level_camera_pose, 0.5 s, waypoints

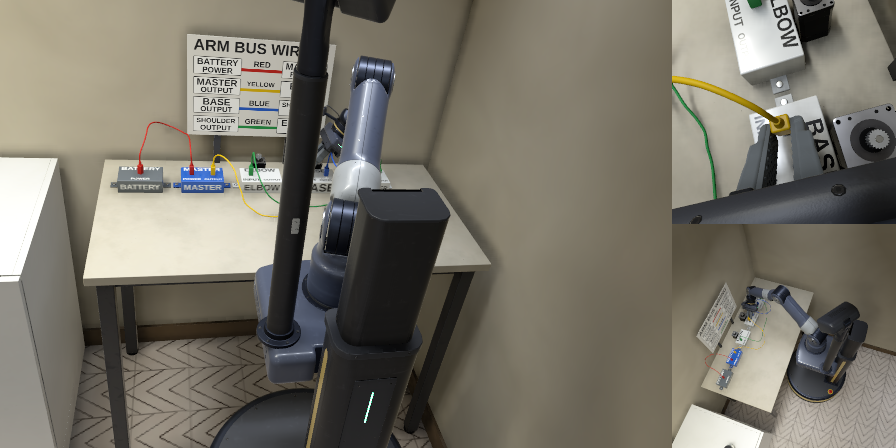R 47 825 1526, -57 81 -13, -22 0 98, 15. Base. Camera 911, 8 56 82, 99 -15 0
R512706631443581487478500598015 B500500500

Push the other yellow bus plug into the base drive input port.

R512710631443581487478500598000
